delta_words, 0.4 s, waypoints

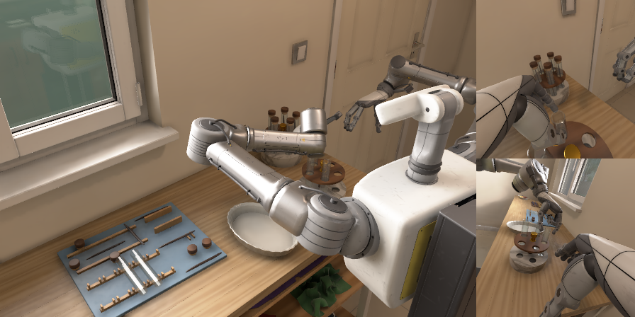R 459 774 1409, -12 93 -35, -97 -18 -16, 104, tips 9 -10 133, 25 112 135, 6 113 135, -11 113 131. L 257 785 1289, 38 90 20, 47 0 -88, 21, tips 14 -25 134, 16 -77 135, 7 -47 78, -11 -44 70. Base. Camera 1799, 0 54 84, 100 1 0

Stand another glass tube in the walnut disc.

R right 0t500500500i500500500m500500500r500500500 L left 2 up 13 near 1 tipaway 0 close 6t501493499i501508498m500500501r500501500 B500500500
